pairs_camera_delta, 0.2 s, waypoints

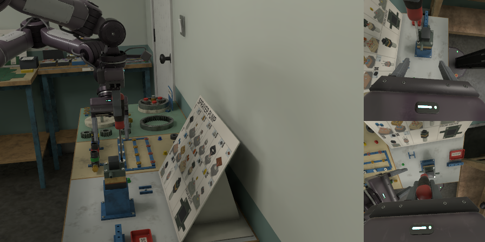R -175 -32 1162, 3 94 33, 13 32 -94, 29. L -209 48 1271, 11 96 -27, -99 7 -16, 78. Base. Camera 646, -3 -94 -33

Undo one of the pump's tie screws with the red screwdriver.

R: position x=+1 y=+4 z=+1 rotation rx=-1.9 ry=-52.6 rz=-19.0 grip=-29 | L: position x=+0 y=+0 z=+0 | base forward=+0 left=+0 turn_left=+0.0
